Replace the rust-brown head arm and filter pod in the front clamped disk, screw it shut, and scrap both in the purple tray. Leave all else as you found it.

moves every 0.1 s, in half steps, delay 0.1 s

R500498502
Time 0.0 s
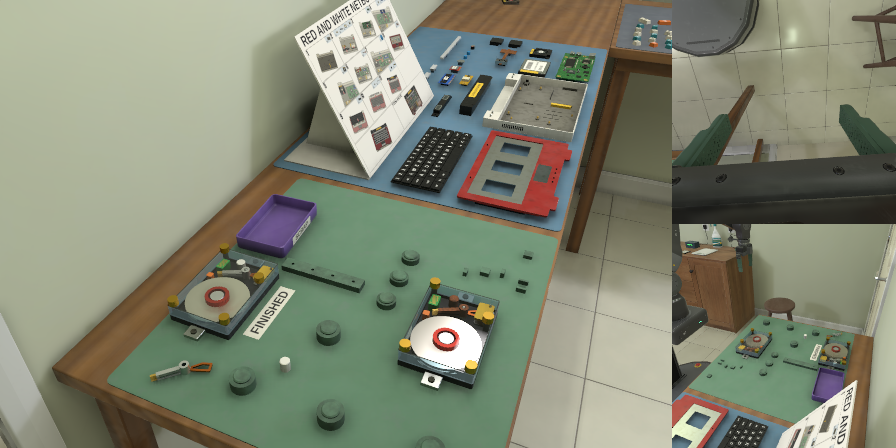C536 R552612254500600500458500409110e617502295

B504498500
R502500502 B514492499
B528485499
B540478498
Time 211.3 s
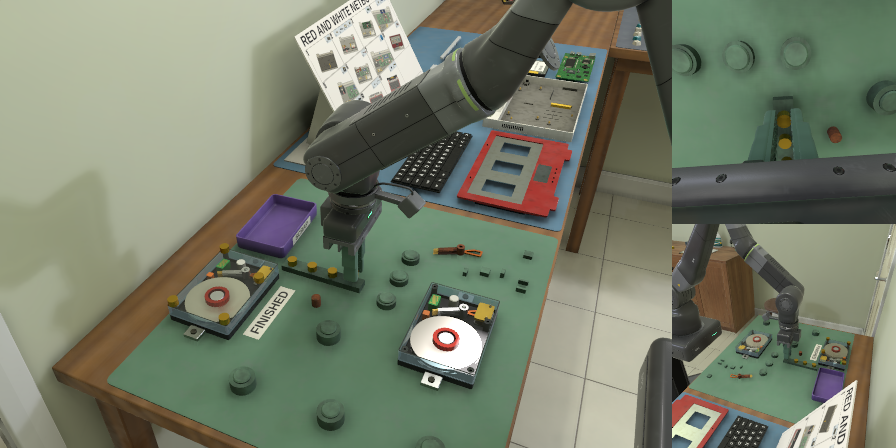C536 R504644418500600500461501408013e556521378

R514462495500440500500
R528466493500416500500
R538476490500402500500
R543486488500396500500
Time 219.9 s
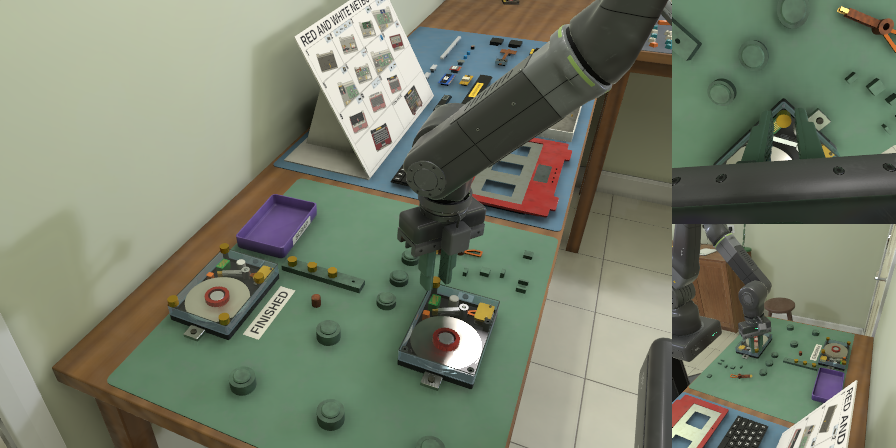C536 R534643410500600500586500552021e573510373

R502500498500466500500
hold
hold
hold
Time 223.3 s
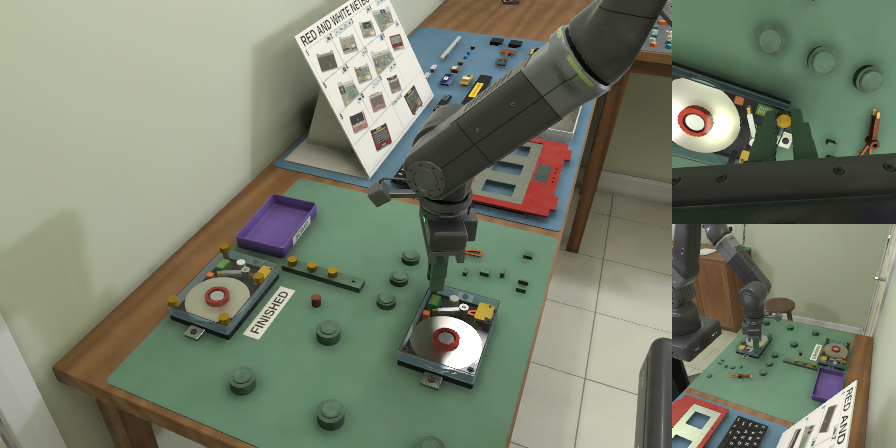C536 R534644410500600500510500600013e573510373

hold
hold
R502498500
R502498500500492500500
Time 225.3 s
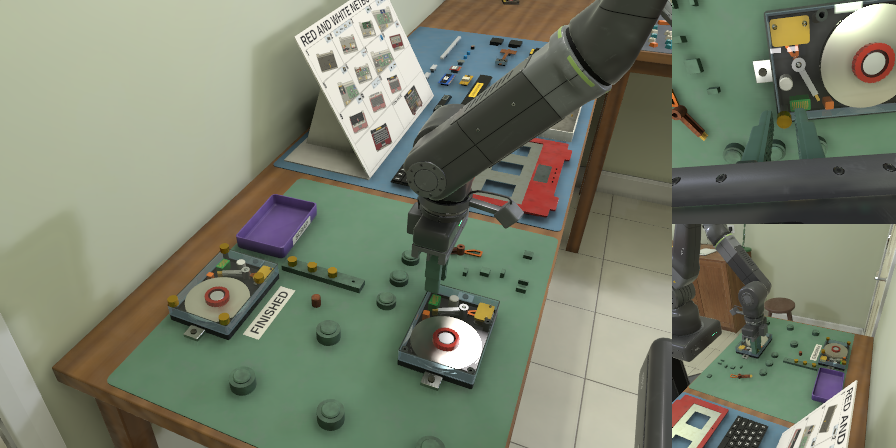C536 R534644410500600500466500406021e573510373

R502500500500378500500
R502500500500378500500
R502498498500380500500
R502498500500380500500
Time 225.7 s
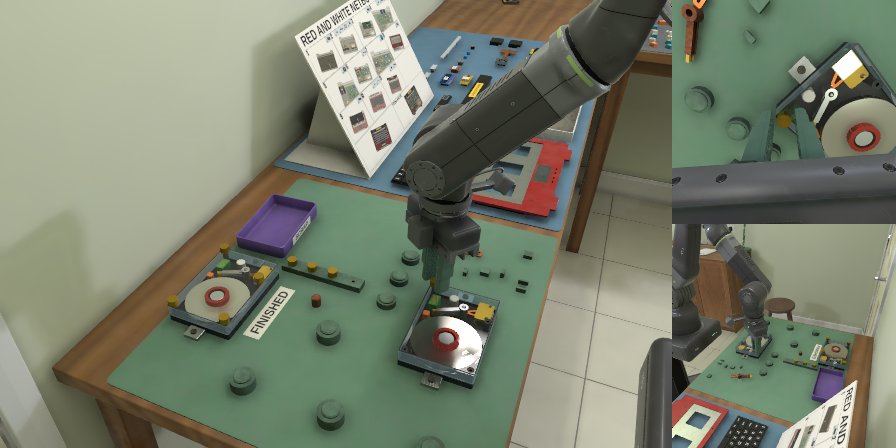C536 R534644410500600500553500415021e573510374

R502498500500378500500
R502500500500378500500
R500500498500378500500
R500498498500380502500
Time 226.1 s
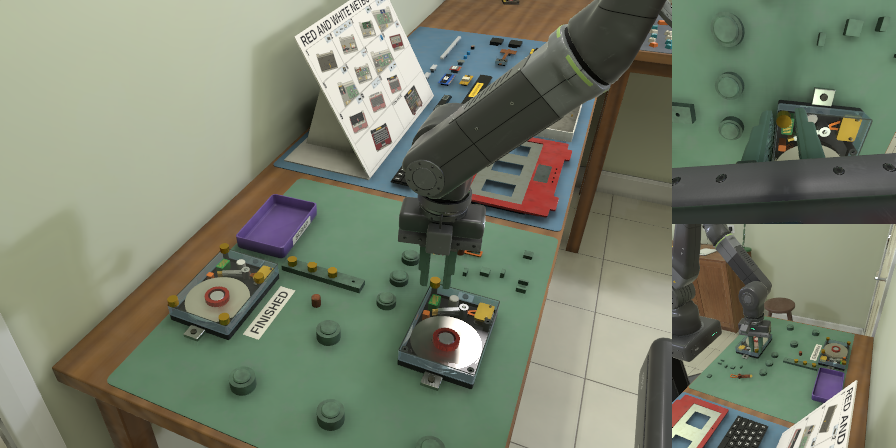C536 R534644410500600500599500488021e573510374

R502498498500380502500
R502498500500386500479
R502500500500424500500
R502500500500466500500
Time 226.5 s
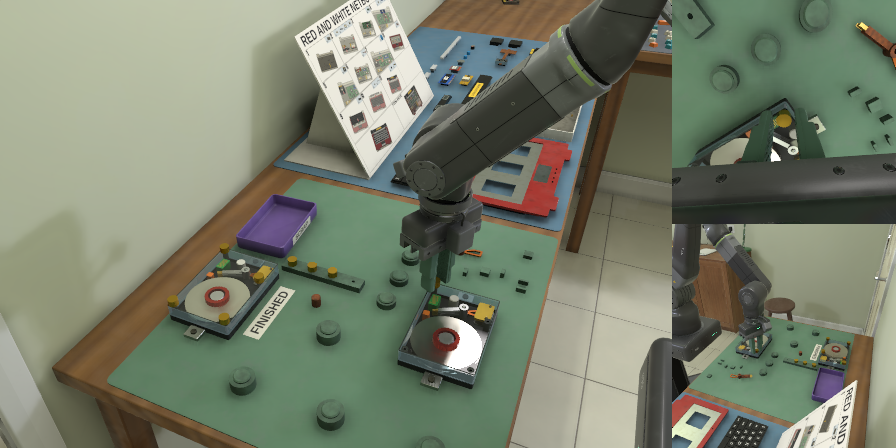C536 R534644410500600500574500568021e573510373

hold
hold
hold
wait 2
R502498500500548500500
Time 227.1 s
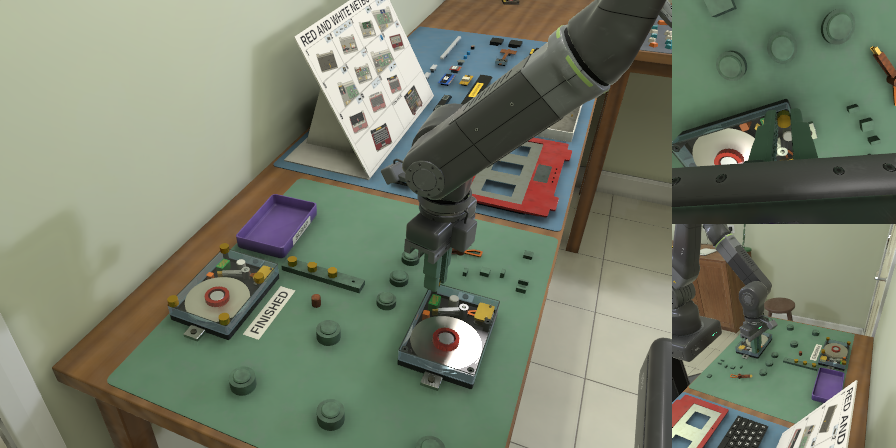C536 R534644410500600500563500578013e573510374

R502498500500598500500
R502498500500620500500
R502498500502622500500
R502498500502622500500
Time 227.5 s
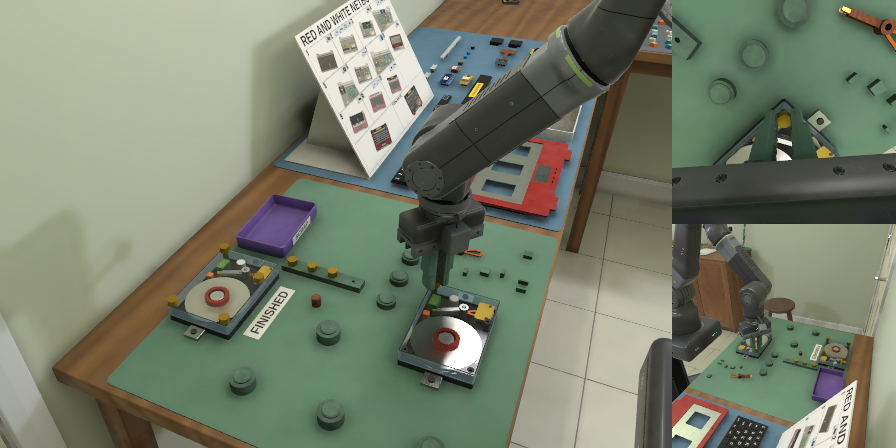C536 R534644410500600500598500521012e573510374

R502498500500622500500
R502498500500622500500
R502498500500622500500
R502498500500622500500
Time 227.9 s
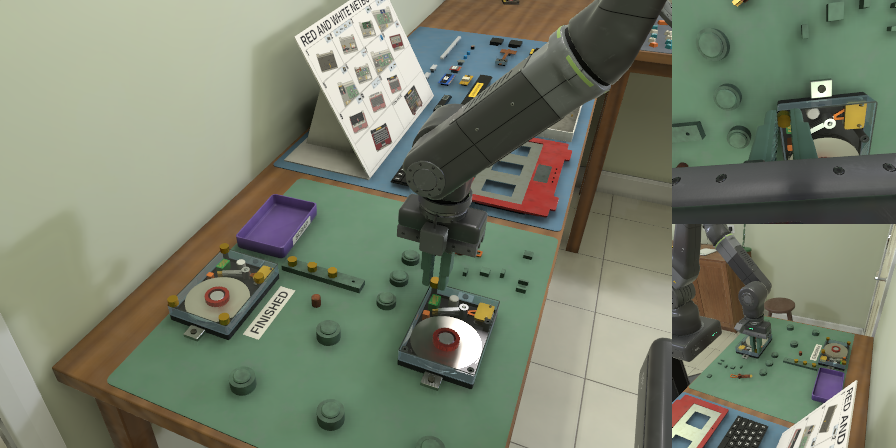C536 R534644410500600500584500446012e573510374

R502498500500622500500
R502498500500622500500
R502498498500622500500
R502498498500624500500
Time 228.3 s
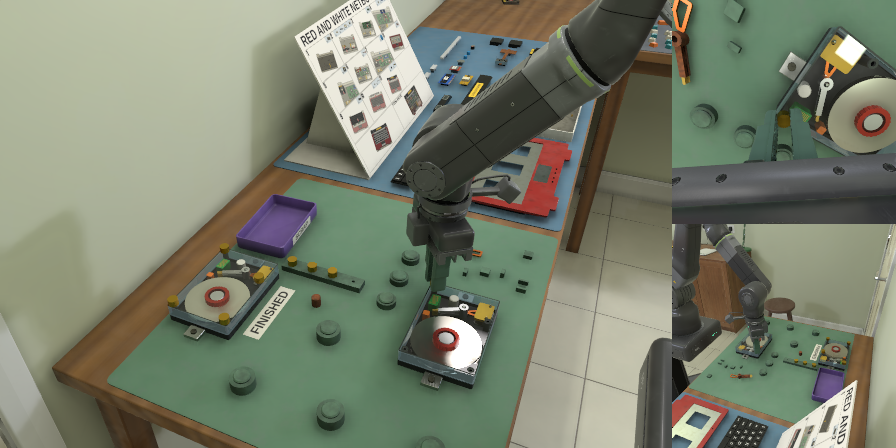C536 R534644410500600500511500401012e573510373

R502498498500624500500
R502498498500622500500
R502498498500622500500
R502498498500622500500
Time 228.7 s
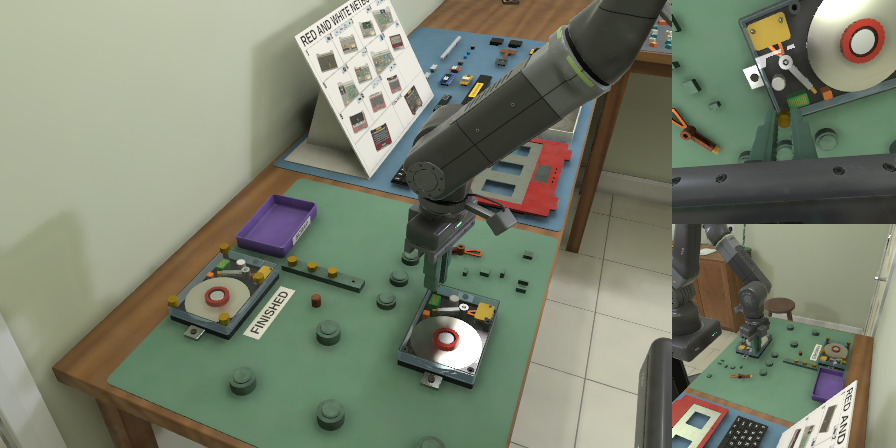C536 R534644410500600500428500430012e573510373

R502498498500622500500
R502498498500622500500
R502498498500622500500
R502498498500622500500
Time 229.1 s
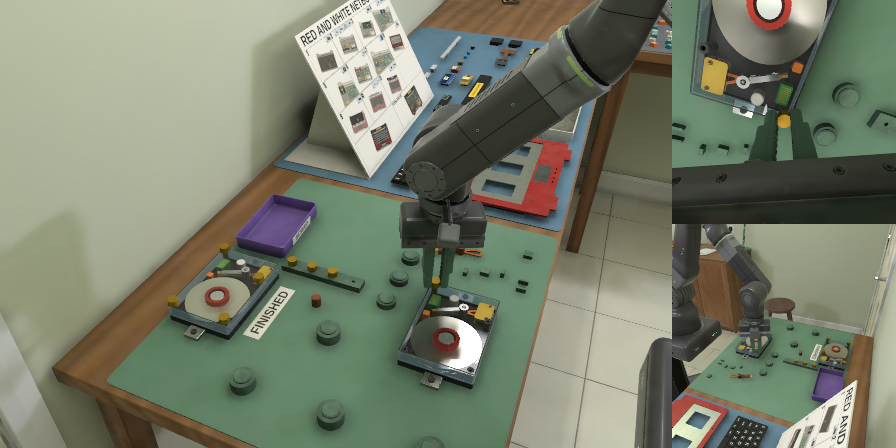C536 R534644410500600500401500512012e573510373

R502498498500622500500
R502498498500622500500
R502498498500622500500
R502498498500622500500
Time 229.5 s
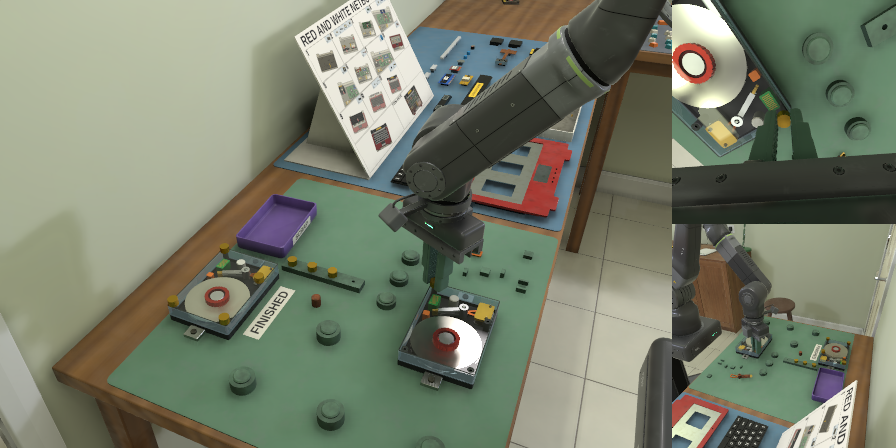C536 R534644410500600500448500585012e573510373

R502498498500614500510
R502498498500572500509
R502498498500528500500
hold
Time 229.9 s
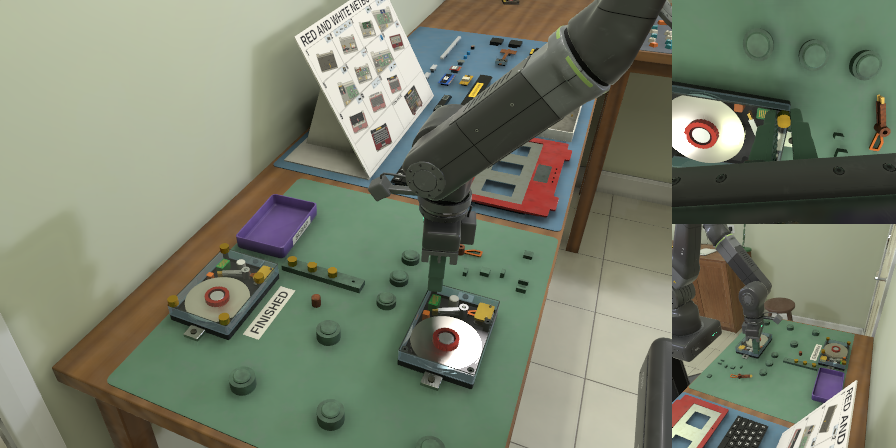C536 R534644410500600500520500598012e573510373

hold
hold
R500498500500490500500
R500498500500450500500
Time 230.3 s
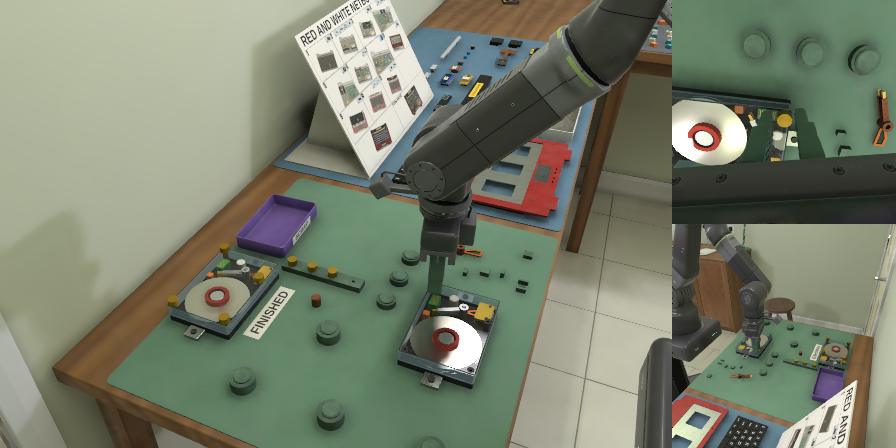C536 R534644410500600500521500598021e573510373

R502500500500406500500
R502500500500384502500
R502498500500378502500
R502498500500378500500
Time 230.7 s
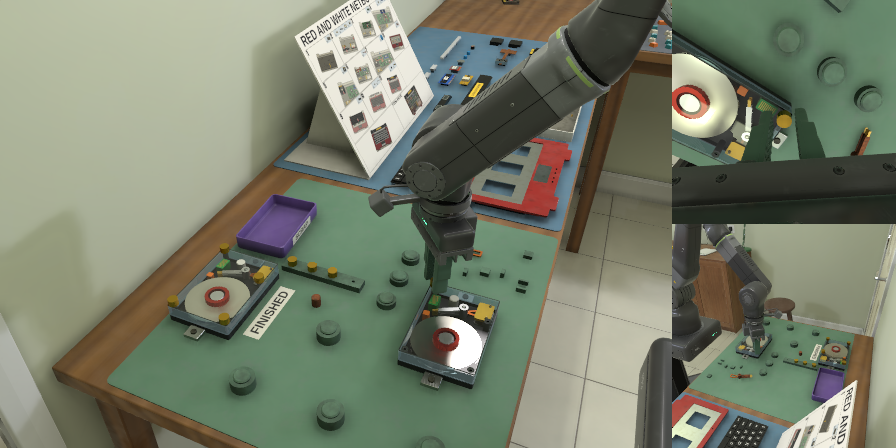C536 R534644410500600500456500590021e573510373

R502500498500378500500
R500500498500380500500
R502498500500380500500
R502498500500378500500
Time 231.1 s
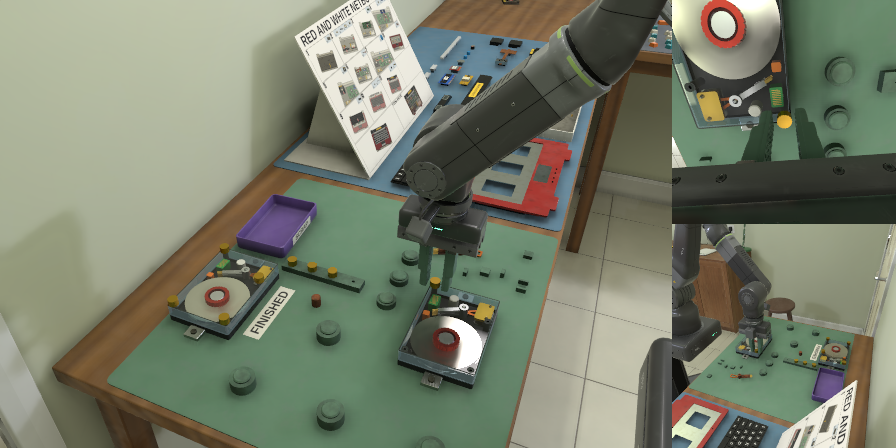C536 R534644410500600500405500532021e573510373

R502498500500378500500
R500498498500378500500
R500500498500378500500
R502500500500380500500
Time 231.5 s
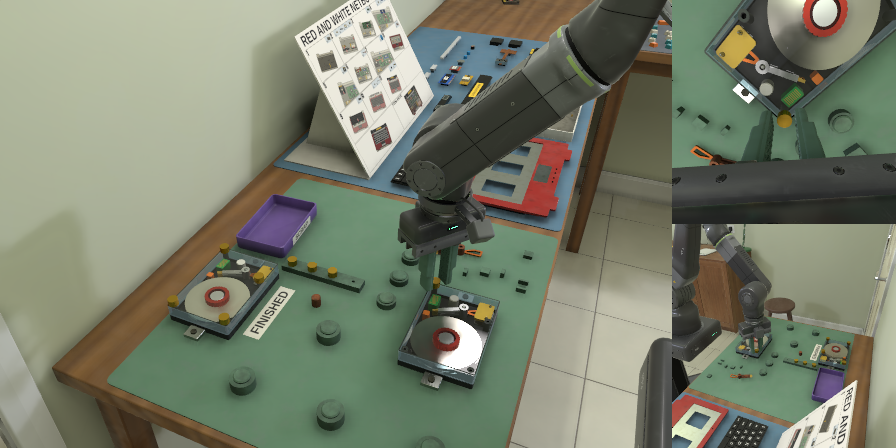C536 R534644410500600500416500446021e573510373

R502500500500380500500
R502498500500378500500
R502498498500378500500
R502498498500378500500
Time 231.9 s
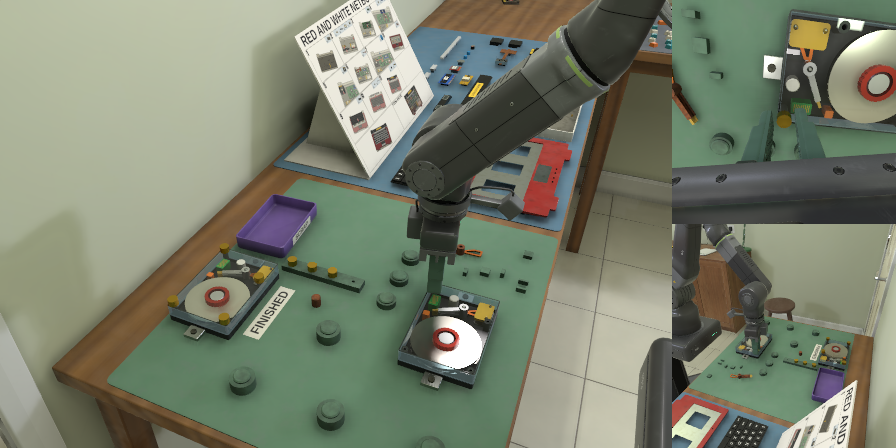C536 R534644410500600500489500401021e573510374

R502498498500380500500
R500500500500380502500
R500500500500378502500
R502498500500378500500
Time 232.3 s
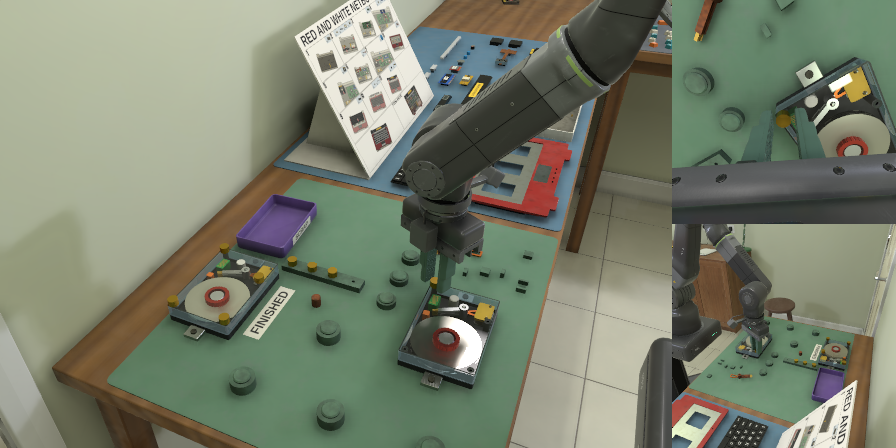C536 R534644410500600500577500437021e573510374

R502498500502378500500
R502498500502380500500
R502500498500380500500
R502500498500378500500
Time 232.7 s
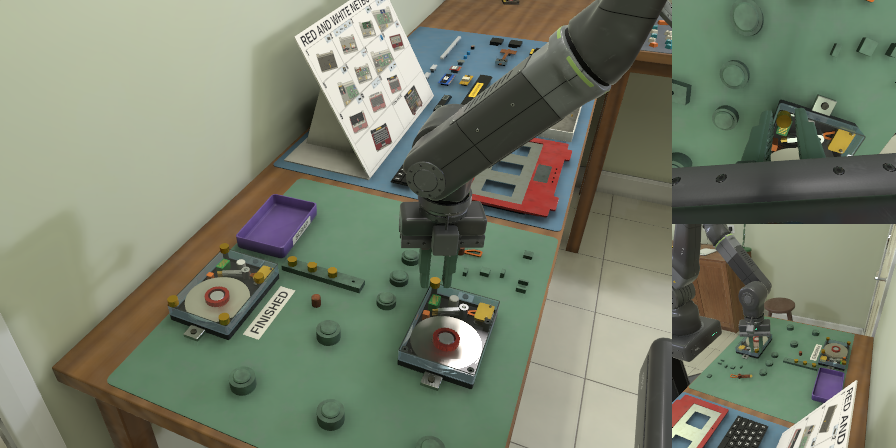C536 R534644410500600500598500520021e573510373

R500498500500386500479
R500498500500424500500
R502498500500466500500
hold
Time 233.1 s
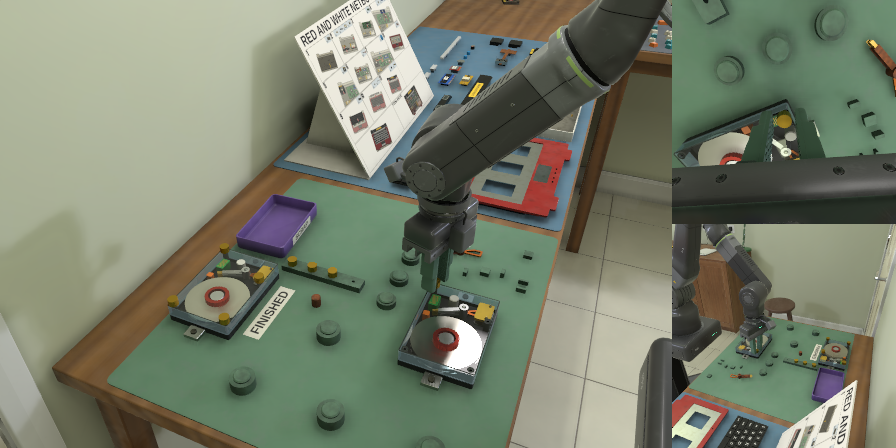C536 R533644410500600500566500575020e573510373

hold
hold
hold
R502500498500550500500
R502500498500598500500
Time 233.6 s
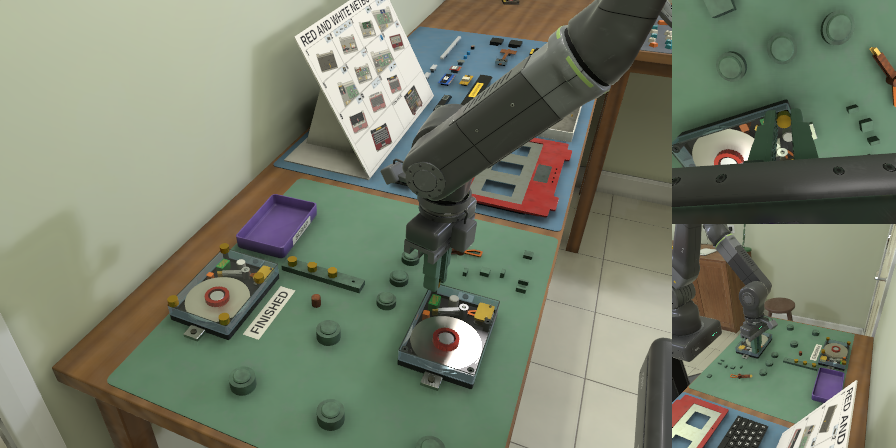C536 R534644410500600500563500578013e573510373

R502500498500620502500
R502500498500622502500
R502500498500622500500
R502500498498622500500
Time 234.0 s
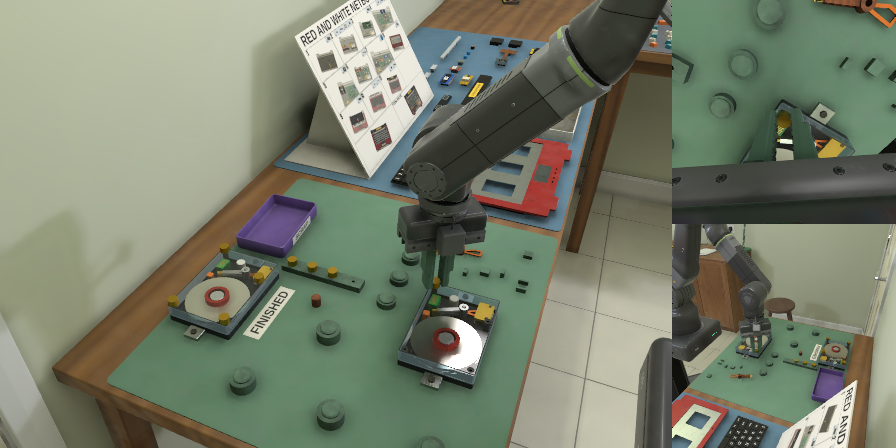C536 R534644410500600500600500510013e573510373

R502500498500622500500
R502500498500622500500
R502500498500622500500
R502500498500622500500
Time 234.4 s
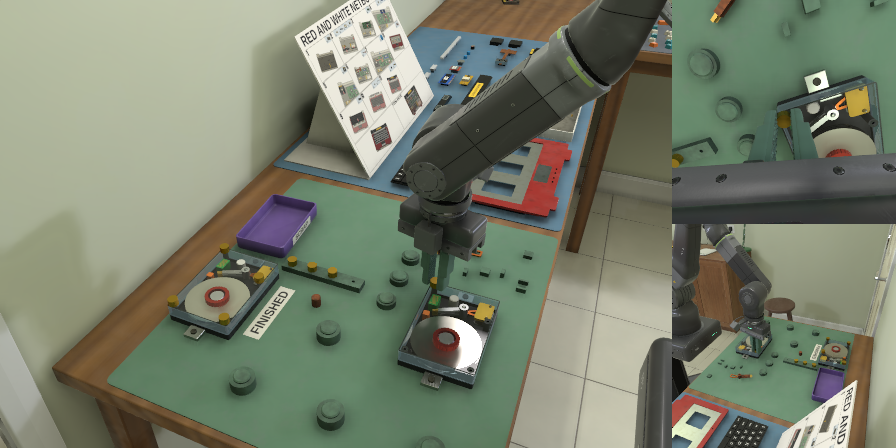C536 R534644410500600500570500429013e573510373

R500500498500622500500
R500500498500622502500
R500500498500622502500
R500500500500622500500
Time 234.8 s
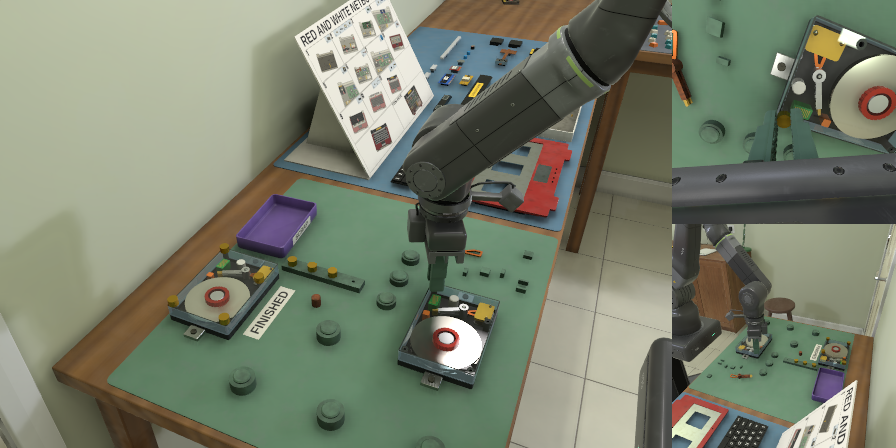C536 R534644410500600500488500401013e573510373

R500500500500622500500
R500500500500622500500
R500500500500622500500
R502500500500622500500
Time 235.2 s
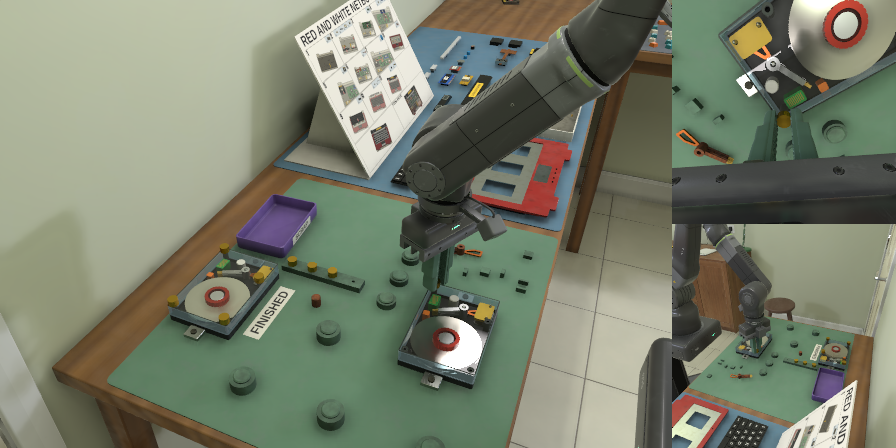C536 R534644410500600500410500457013e573510374

R502500500500622500500
R502500500500622500500
R502500500500622500500
R502500500500622500500
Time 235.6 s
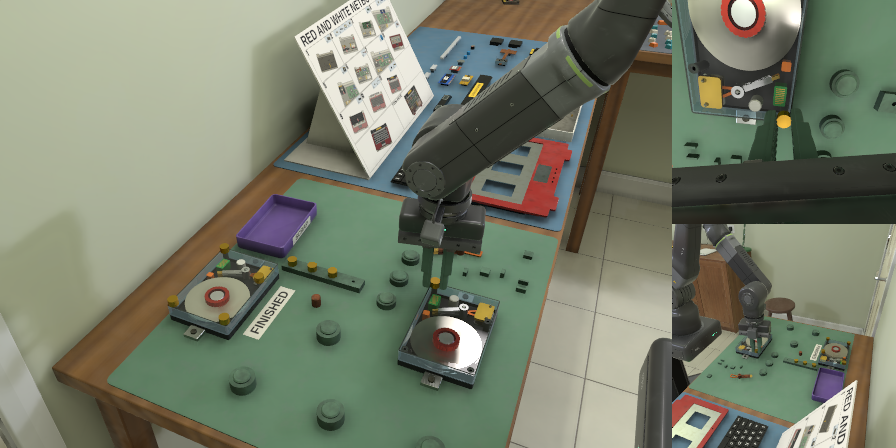C536 R534644410500600500406500534013e573510374

R502500500500622500500
R502500500500622500500
R502500500500622500500
R502500500500614500510
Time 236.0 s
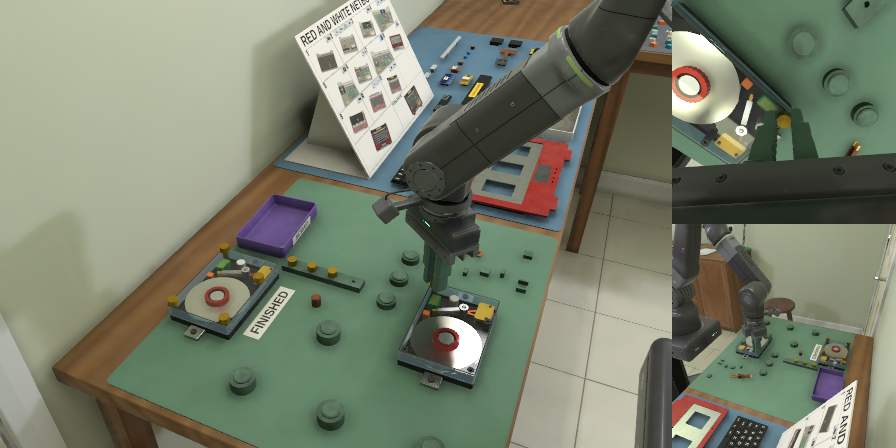C536 R534644410500600500468500595013e573510374

R502500498500574500508
hold
hold
hold
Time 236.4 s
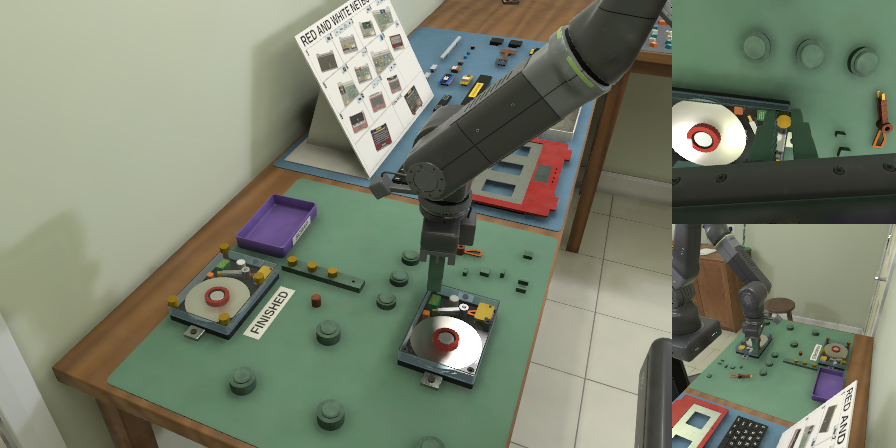C536 R534644410500600500522500598017e573510373

R502498500500500500500
R502498500500492500500
R500498500500450500500
R500498500500404500500
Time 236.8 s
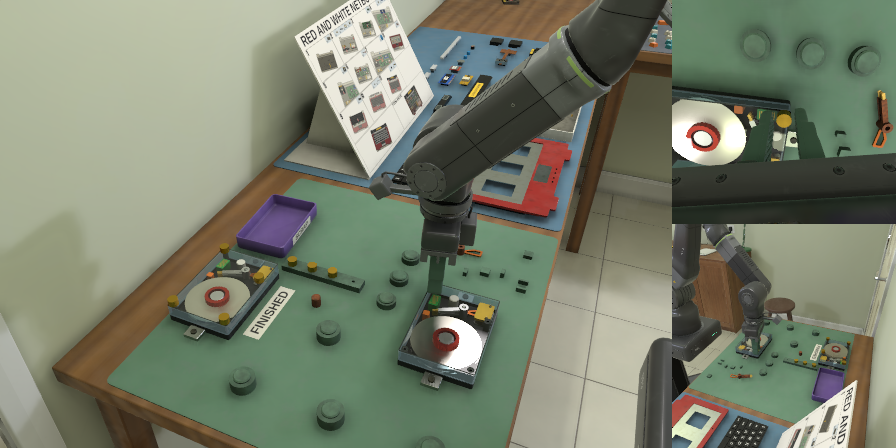C536 R534644410500600500516500599021e573510374

R502498500500382500500
R502500498500380500500
R502500498500378500500
R502498500500378500500
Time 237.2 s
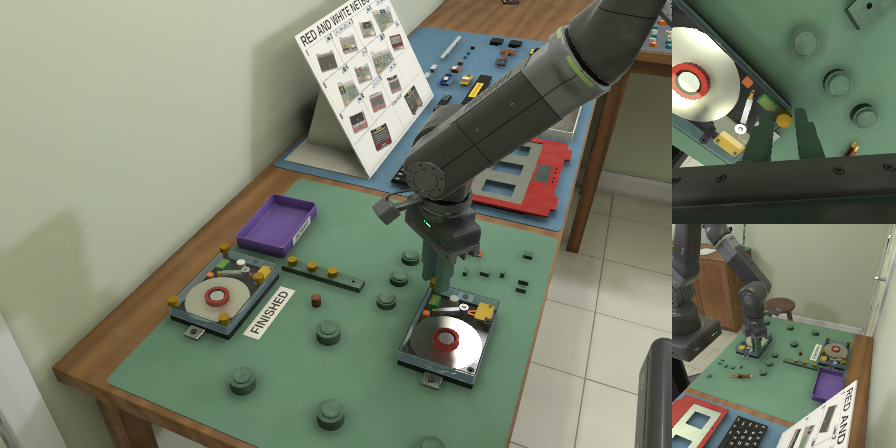C536 R534644410500600500445500584021e573510374

R502498500500378500500
R500498500500378500500
R500500498500378500500
R502500498500378500500
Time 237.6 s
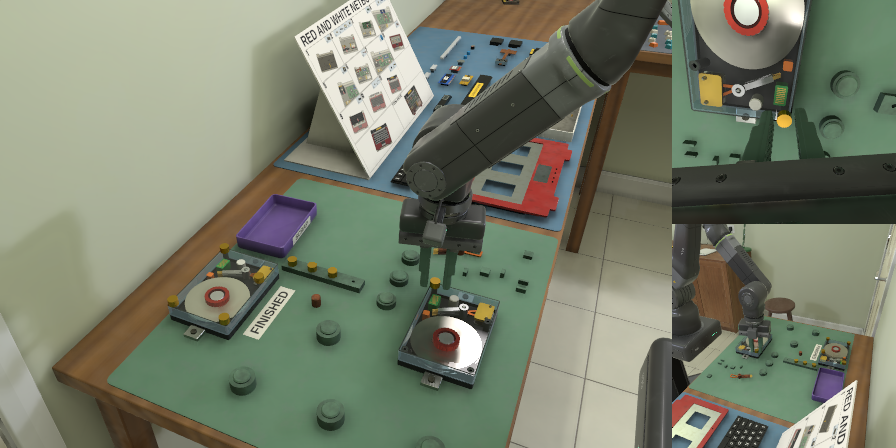C536 R534644410500600500400500509021e573510373

R502500498500378500500
R502498500500378500500
R502498500500378500500
R502498500500386500479
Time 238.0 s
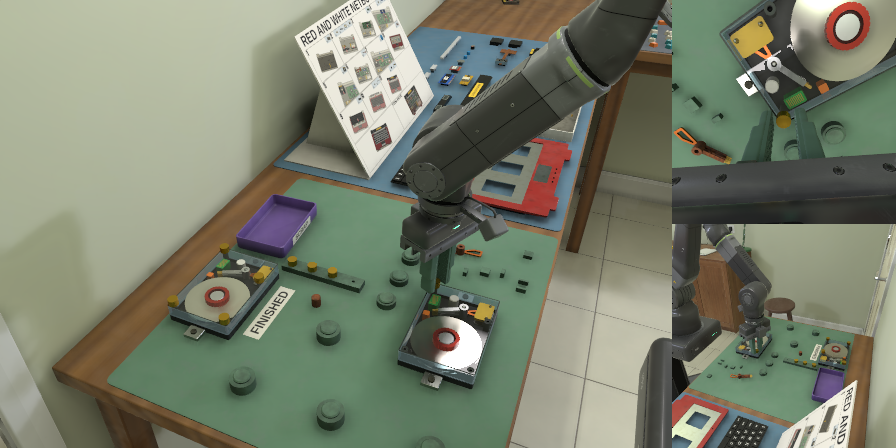C536 R534644410500600500430500428021e573510374

R500498500500428500500
R500500500500472500500
R502500498
R502500498500508500500
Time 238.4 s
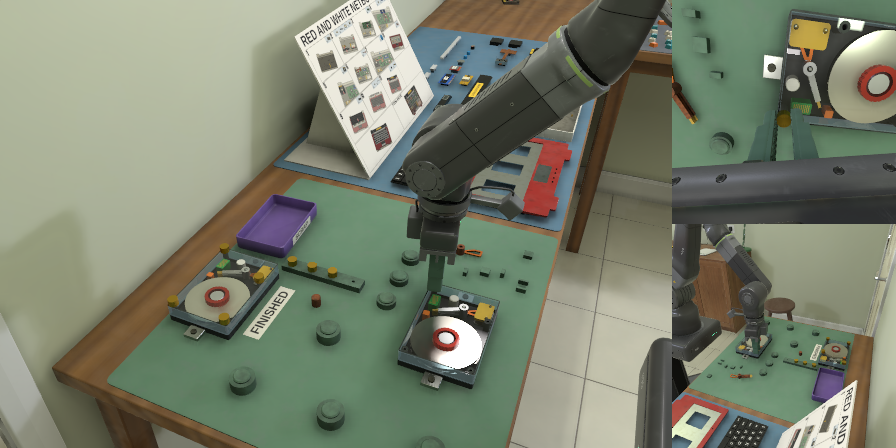C536 R534644410500600500478500402013e573510374

R502500498500550500500
R502500498500596500500
R502500498500618500500
R502500498500622500500
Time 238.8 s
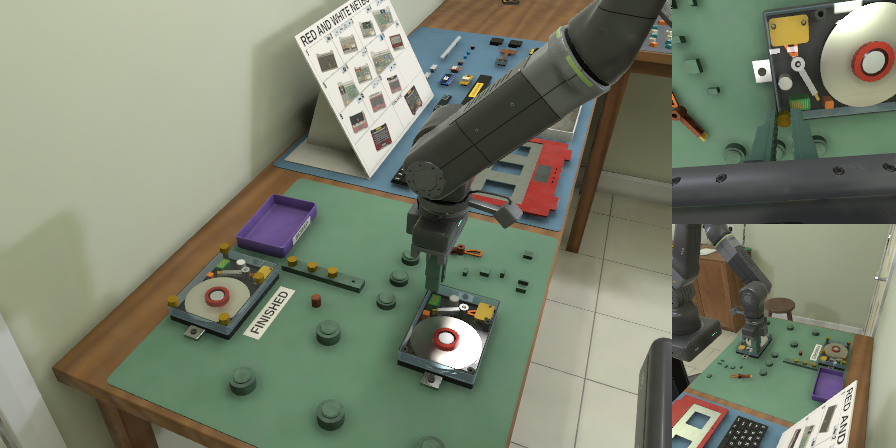C536 R534644410500600500446500416013e573510374

R502500498500622500500
R502500498500622500500
R502500498500622500500
R502500498500622500500
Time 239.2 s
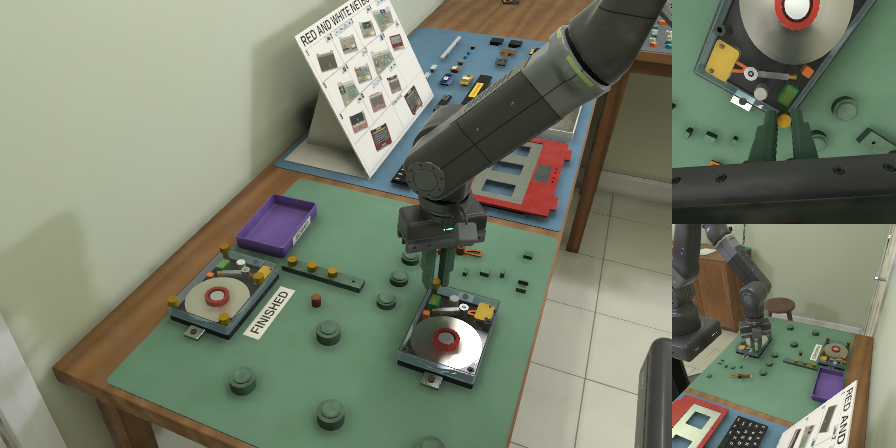C536 R534644410500600500401500489013e573510374

R502500498500622500500
R502500498500624500500
R502500498500624500500
R502500500500624500500
